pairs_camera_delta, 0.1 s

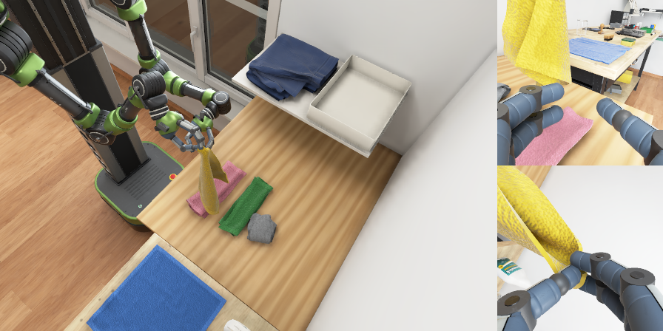R -152 -62 983, 82 57 4, 53 -74 -42, 0, tips 0 -4 144, 12 0 146, -12 3 145. L -198 -65 1250, -6 92 -39, -100 -7 -1, 30, tips 0 24 146, 12 -23 146, -12 -22 147. Base. Camera 1241, 5 -52 -85

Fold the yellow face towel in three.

R: position x=-2 y=+1 z=+1 rotation rx=-8.0 ry=-6.4 rz=+3.4 thumb thumb_x=+0 thumb_y=+27 thumb_z=-18 index index_x=+0 index_y=-22 index_z=-14 middle middle_x=+0 middle_y=-22 middle_z=-12 | L: position x=+0 y=+0 z=+0 grip=+1 thumb thumb_x=+0 thumb_y=+1 thumb_z=+0 index index_x=+0 index_y=+0 index_z=+0 middle middle_x=+0 middle_y=+0 middle_z=+0 | base forward=+0 left=+0 turn_left=+0.0
